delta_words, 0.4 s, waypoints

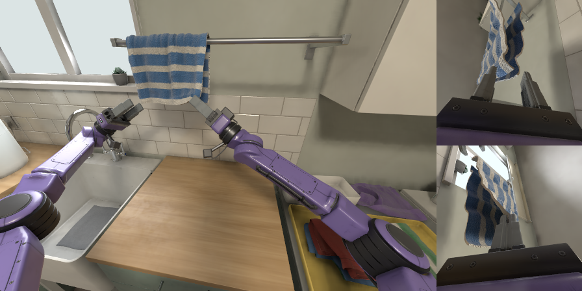R -66 119 464, -73 -54 42, -13 -50 -86, 3. L -308 162 571, 83 -53 18, 14 50 85, 46. Base. Head 10 30. Camera 596, 0 50 87, 100 0 0

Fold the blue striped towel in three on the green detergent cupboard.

R tipaway 0 close 3 L right 0 B500500500 E499500
